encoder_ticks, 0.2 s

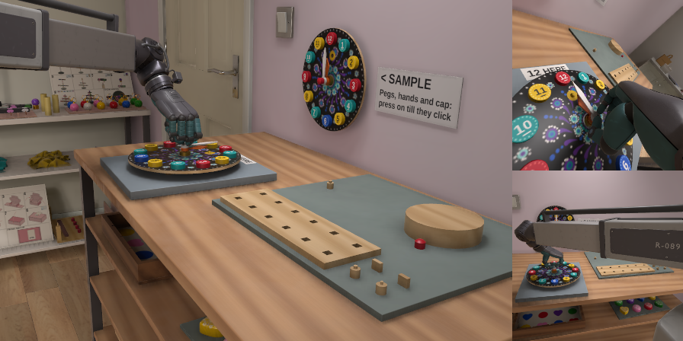R joints -36 83 256 -34 -97 111, 680 329 63, 0 0 -100, 26 -96 0, 0, tips 18 37 103, 19 59 103, 6 36 87, -8 31 78, -18 32 70. Torso joints 705. Base. Camera 137 -738 350, 55 79 -27, 82 -57 2
1635,2989,256,1656,948,3311,0,18,37,103,19,59,103,6,36,87,-8,31,78,-18,32,70,705,0,0,2048

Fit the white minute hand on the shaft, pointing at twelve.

1636,2979,258,1658,955,3315,0,17,36,104,19,58,104,6,37,87,-8,31,77,-18,32,70,704,0,0,2048
